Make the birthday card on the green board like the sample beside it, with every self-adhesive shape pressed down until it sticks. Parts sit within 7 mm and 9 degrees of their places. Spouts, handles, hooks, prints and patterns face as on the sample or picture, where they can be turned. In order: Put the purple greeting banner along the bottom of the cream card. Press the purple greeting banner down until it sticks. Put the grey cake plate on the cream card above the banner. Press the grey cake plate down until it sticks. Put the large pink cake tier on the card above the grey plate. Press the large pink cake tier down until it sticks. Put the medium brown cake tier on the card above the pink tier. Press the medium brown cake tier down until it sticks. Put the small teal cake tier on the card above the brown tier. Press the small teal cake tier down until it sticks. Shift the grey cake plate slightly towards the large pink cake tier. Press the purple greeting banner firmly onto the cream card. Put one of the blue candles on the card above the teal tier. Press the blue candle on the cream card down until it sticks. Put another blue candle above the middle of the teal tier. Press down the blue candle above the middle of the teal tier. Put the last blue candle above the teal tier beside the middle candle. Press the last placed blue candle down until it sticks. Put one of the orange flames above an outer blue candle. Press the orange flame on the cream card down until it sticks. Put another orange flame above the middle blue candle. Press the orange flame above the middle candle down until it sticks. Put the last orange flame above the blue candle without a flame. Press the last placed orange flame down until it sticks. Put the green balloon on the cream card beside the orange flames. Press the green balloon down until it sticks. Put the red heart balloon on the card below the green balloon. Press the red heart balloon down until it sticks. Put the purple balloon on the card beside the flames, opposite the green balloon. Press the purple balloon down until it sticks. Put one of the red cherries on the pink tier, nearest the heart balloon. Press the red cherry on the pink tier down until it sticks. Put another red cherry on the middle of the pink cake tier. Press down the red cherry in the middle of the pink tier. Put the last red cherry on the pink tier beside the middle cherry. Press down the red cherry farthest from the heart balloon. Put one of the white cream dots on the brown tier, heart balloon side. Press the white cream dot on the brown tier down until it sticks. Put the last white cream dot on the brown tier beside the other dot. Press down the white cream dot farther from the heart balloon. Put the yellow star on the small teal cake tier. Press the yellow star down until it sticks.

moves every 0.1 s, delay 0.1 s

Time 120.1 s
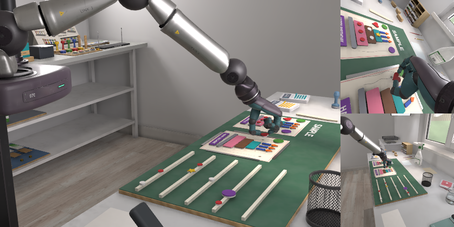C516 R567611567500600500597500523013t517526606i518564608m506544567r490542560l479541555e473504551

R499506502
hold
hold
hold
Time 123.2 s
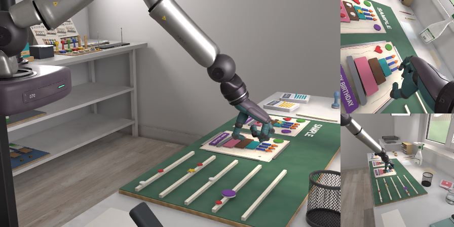C516 R552606540490599499599510502024t516520607i516575608m506543574r490540566l479539560e468489546

R474500430499515498500
R474499430500515498500
R474499429500515497500
R474499430500514497500
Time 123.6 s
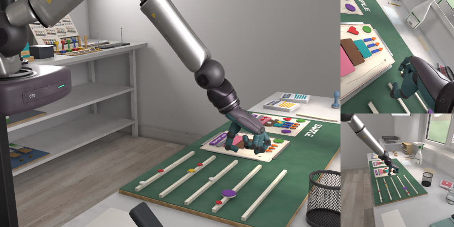C516 R544606519492600500599508486024t516520607i516575608m506543574r490540566l479539560e467484533

R474499430499514497500
R474499430499514497500
R474500430499515497500
R475500431500515497500
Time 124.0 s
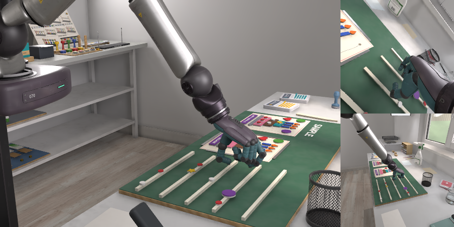C516 R536606494496600500595504469024t516520607i516575608m506543574r490540566l479539560e463480514

R477502436500515497500
R480505444500515497500
R484511459500513498500
R489514473499512498500
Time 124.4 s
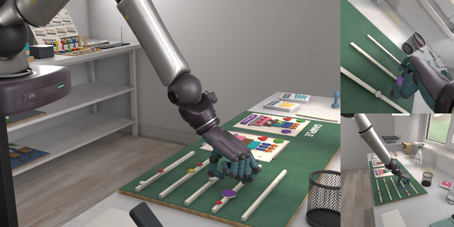C516 R530607478499600501590501456024t516520607i516575608m506543574r490540566l479539560e460480504

R494514486
R497510494
hold
hold
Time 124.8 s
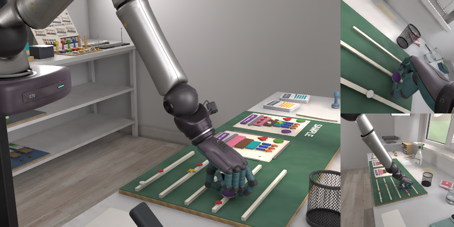C516 R528611472500600500586500448024t516520607i516575608m506543574r490540566l479539560e461483502

hold
R499500500
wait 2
Rt501503500i501495500
hold
R500500500i501495500
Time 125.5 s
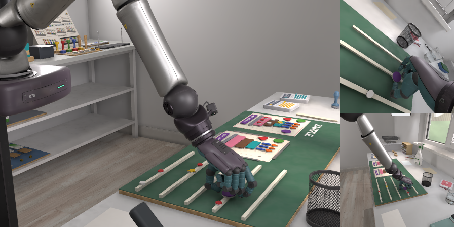C516 R528612472500600500585500448023t516520607i516574608m506543574r490540566l479539560e462484501

Rt500502500i500495500
Rt500503500i500495500
Rt500503500i500495500
Rt500501500i500499500
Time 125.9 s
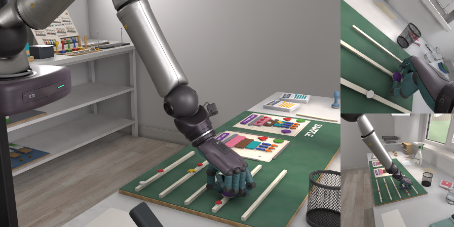C516 R528612472500600500585500448017t517524607i517567608m506543574r490540566l479539560e462484501

Rt500501499i500497498m500500499l500500499
R499499500t500502498i501496497m500500497r500500497l500500497
Ri501496498l501500497
Rt501504499i501495499m500500497r500500497
Rt500504499m500500497r500500497l501501497
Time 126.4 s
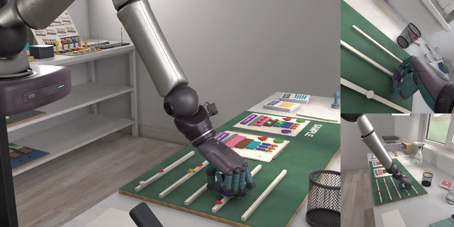C516 R528612472500600500585500448015t517525606i518566608m507544571r490540563l479539557e462484502

Rm500500497
Rt499502499i500496499m500500497r500500497
Rt500501499r500501498l500501499
hold
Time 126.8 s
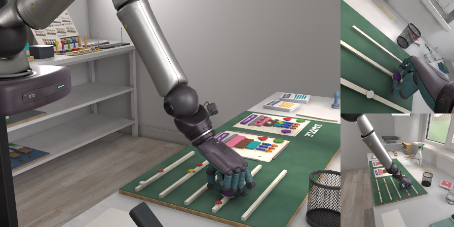C516 R528612472500600500585500448015t517525607i517566608m507544568r490540560l479540554e462484502

Ri501496498r500501500
Rm500500501
hold
hold
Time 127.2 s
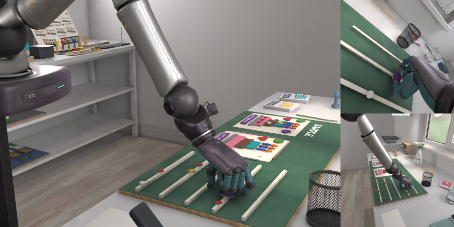C516 R528612472500600500585500448015t517525607i518566608m507544568r490541560l479541554e462484502

R499496501
R500489502
R504485511
R511484525
